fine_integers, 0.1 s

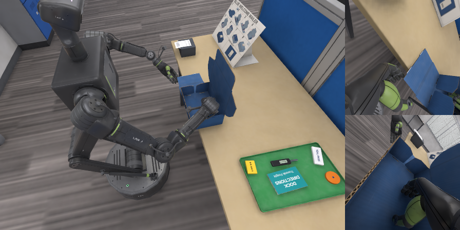R 533 -44 797, 15 0 -99, 13 99 2, 62, tips 14 7 124, 19 83 125, 4 84 125, -12 84 122, -28 87 109. L 412 280 789, 30 -93 -22, -57 -36 74, 61, tips 15 -9 124, 21 -84 125, 4 -85 126, -13 -85 122, -28 -86 109. Base. Camera 282 -646 1664, 5 58 -81, 98 -19 -7
53290,-4443,79741,2023,29796,100,6153,1417,715,12376,1940,8335,12502,376,8401,12540,-1207,8442,12195,-2780,8686,10945,41227,27989,78881,18166,-3612,7265,6052,1502,-900,12410,2112,-8444,12537,371,-8460,12554,-1262,-8451,12180,-2798,-8638,10943,0,0,0

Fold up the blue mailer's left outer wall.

53091,-4697,78637,1993,29905,84,5895,1506,990,12417,2067,8290,12539,379,8382,12544,-1205,8458,12196,-2782,8683,10946,41313,24985,81999,17636,-3642,7249,6093,1513,-898,12407,2114,-8457,12538,368,-8493,12561,-1258,-8379,12182,-2788,-8560,10938,6,-3,2
